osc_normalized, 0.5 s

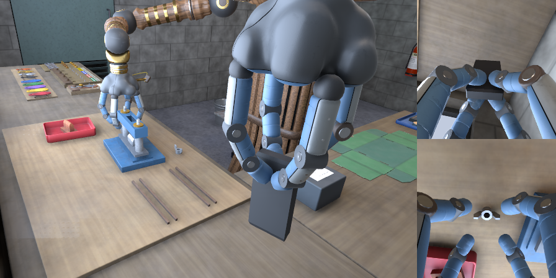R 615 -129 921, 0 0 -100, 66 75 0, 62, tips 0 -41 179, 41 0 179, 0 41 179, -41 0 179. L 745 682 1192, 0 -1 -100, -88 47 0, 17, tips 0 18 178, 17 3 177, -4 -18 178, -19 -4 177. Base. Camera 990 857 1362, -56 -70 -44, -80 60 7

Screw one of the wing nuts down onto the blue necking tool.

[0.006, 0.003, -0.186, -0.005, 0.003, -0.051, 0.75, 0.000, 0.134, 0.004, -0.125, 0.000, 0.001, 0.000, -0.124, 0.001, 0.124, 0.000, 0.001, 0.000, 0.000, 0.000, 0.000, 0.000, 0.000, 0.98, 0.000, 0.000, 0.000, 0.000, 0.000, 0.000, 0.000, 0.000, 0.000, 0.000, 0.000, 0.000, 0.000, 0.000, 0.000]
